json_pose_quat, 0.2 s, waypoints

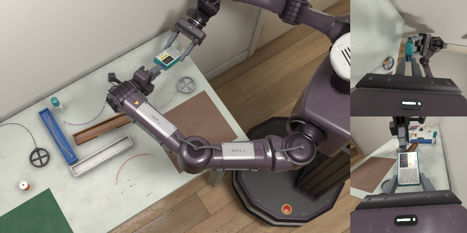R 605 59 91, 11 93 -36, 99 -12 -1, 60. L 606 167 131, -11 -90 -42, -5 -41 91, 16. Base. Camera 172 728 1611, 18 -29 -94, -85 -53 0
{"right": {"position": [0.605, 0.059, 0.091], "rotation": [0.376, -0.619, -0.546, -0.421], "gripper": 0.060}, "left": {"position": [0.606, 0.167, 0.131], "rotation": [0.539, 0.840, -0.052, -0.031], "gripper": 0.016}, "base": [0.000, 0.000, 0.000]}

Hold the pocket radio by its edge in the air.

{"right": {"rotation": [0.376, -0.619, -0.546, -0.422], "gripper": 0.042}, "left": {"position": [0.605, 0.166, 0.131]}}
